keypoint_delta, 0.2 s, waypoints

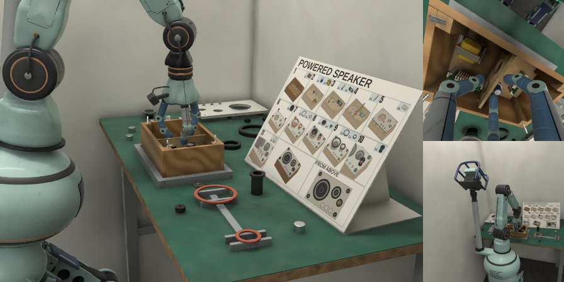R -75 400 1232, -1 100 6, -31 -7 95, 41, tips 0 -27 147, 25 15 147, -25 14 147. Base. Camera 481, 0 32 95, 100 0 0

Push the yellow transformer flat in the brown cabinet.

R501468496486500490512500505t500497500i500500500m499500500 B500500500
